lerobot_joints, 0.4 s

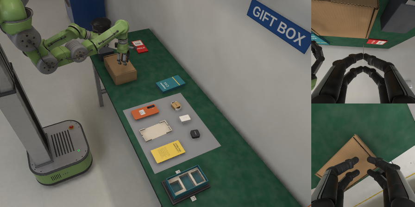R joints -15 16 58 31 131 133 -85, 586 -64 163, 0 0 -100, -63 -77 0, 19, tips 18 -17 147, 18 17 146, -18 17 147, -18 -17 147. L joints -23 -25 34 112 -2 -81 -41, 542 115 218, 84 8 -54, -10 100 0, 0, tips 18 5 145, 18 -5 146, -18 -5 145, -18 5 146. Torso joints 759. Base. Camera 157 -1276 1133, 34 59 -73, 89 -45 5
{"right_j1.pos": -14.8, "right_j2.pos": 16.0, "right_j3.pos": 58.2, "right_j4.pos": 30.7, "right_j5.pos": 131.4, "right_j6.pos": 132.6, "right_j7.pos": -84.5, "right_grip.pos": 15, "right_thumb_x.pos": 18.1, "right_thumb_y.pos": -17.3, "right_thumb_z.pos": 146.5, "right_index_x.pos": 18.4, "right_index_y.pos": 17.3, "right_index_z.pos": 146.2, "right_middle_x.pos": -18.4, "right_middle_y.pos": 17.3, "right_middle_z.pos": 147.1, "right_ring_x.pos": -18.4, "right_ring_y.pos": -16.8, "right_ring_z.pos": 146.7, "left_j1.pos": -22.5, "left_j2.pos": -25.2, "left_j3.pos": 33.9, "left_j4.pos": 111.6, "left_j5.pos": -2.2, "left_j6.pos": -81.1, "left_j7.pos": -40.9, "left_grip.pos": 0, "left_thumb_x.pos": 17.8, "left_thumb_y.pos": 5.3, "left_thumb_z.pos": 145.3, "left_index_x.pos": 18.4, "left_index_y.pos": -5.5, "left_index_z.pos": 145.7, "left_middle_x.pos": -18.4, "left_middle_y.pos": -5.2, "left_middle_z.pos": 145.4, "left_ring_x.pos": -18.4, "left_ring_y.pos": 5.4, "left_ring_z.pos": 145.9, "t1.pos": 758.7, "forward.pos": 0.0, "left.pos": 0.0, "turn_left.pos": 0.0}

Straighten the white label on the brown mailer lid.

{"right_j1.pos": -13.6, "right_j2.pos": 17.0, "right_j3.pos": 62.3, "right_j4.pos": 24.1, "right_j5.pos": 133.3, "right_j6.pos": 129.5, "right_j7.pos": -116.8, "right_grip.pos": 15, "right_thumb_x.pos": 18.3, "right_thumb_y.pos": -16.8, "right_thumb_z.pos": 146.8, "right_index_x.pos": 18.4, "right_index_y.pos": 17.4, "right_index_z.pos": 146.1, "right_middle_x.pos": -18.4, "right_middle_y.pos": 17.6, "right_middle_z.pos": 147.2, "right_ring_x.pos": -18.4, "right_ring_y.pos": -16.7, "right_ring_z.pos": 146.7, "left_j1.pos": -31.0, "left_j2.pos": -26.4, "left_j3.pos": 24.8, "left_j4.pos": 108.9, "left_j5.pos": -28.6, "left_j6.pos": -59.3, "left_j7.pos": -64.3, "left_grip.pos": 0, "left_thumb_x.pos": 17.5, "left_thumb_y.pos": -9.5, "left_thumb_z.pos": 137.3, "left_index_x.pos": 19.4, "left_index_y.pos": 12.8, "left_index_z.pos": 136.5, "left_middle_x.pos": -17.4, "left_middle_y.pos": 14.8, "left_middle_z.pos": 134.4, "left_ring_x.pos": -17.4, "left_ring_y.pos": -18.5, "left_ring_z.pos": 131.9, "t1.pos": 758.6, "forward.pos": 0.0, "left.pos": 0.0, "turn_left.pos": 0.0}
